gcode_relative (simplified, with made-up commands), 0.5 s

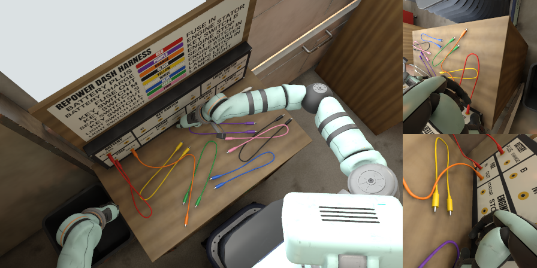R 563 -26 27, 14 -10 -98, 51 86 -2, 11, tips 14 23 90, 15 56 91, 5 37 62. L 473 348 167, 57 30 -76, 22 84 50, 10, tips 15 -23 90, 15 -56 91, 5 -36 62. Base. Camera 242 160 1075, 25 -18 -95, -60 -80 0

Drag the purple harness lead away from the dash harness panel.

T1 G91 G1 X1.4 Y2.0 Z-24.9 A0.6 B0.1 C-0.5 S10.4
T2 G91 G1 X-6.8 Y8.5 Z0.5 A0.0 B0.0 C0.0 S10.4
